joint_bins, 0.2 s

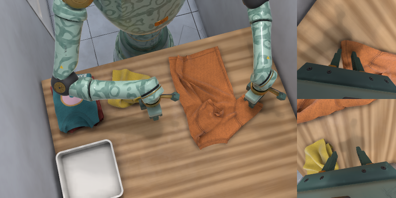R joints 37 38 -53 113 83 -118 21, 403 -191 98, 12 0 -99, 96 -27 11, 60. L joints 49 18 -55 60 62 -84 71, 576 192 22, 24 1 -97, 23 -97 5, 31. Torso joints 406. Base. Camera 630 -334 1302, -22 12 -97, 52 86 -1

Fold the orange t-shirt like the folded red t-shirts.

128 128 128 128 128 128 128 138 128 127 128 126 127 130 126 72 128 128 128 128
